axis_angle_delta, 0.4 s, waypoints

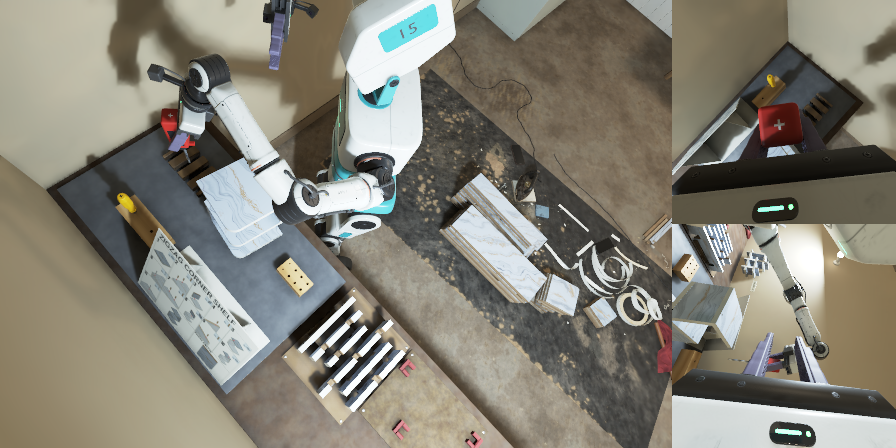R 350 -24 532, 4 100 0, 0 0 100, 40. L 570 194 458, 42 4 -90, 10 -99 0, 42. Base. Camera 312 692 1317, -16 -34 -93, -98 -3 18

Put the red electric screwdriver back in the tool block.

right position: 0.0 0.0 0.0; rotation: -0.04 -0.18 0.98 0.1
left position: 7.7 7.1 -9.8; rotation: 0.01 -0.02 1.00 21.6; gripper: 3.2
base: 0.0 0.0 0.0
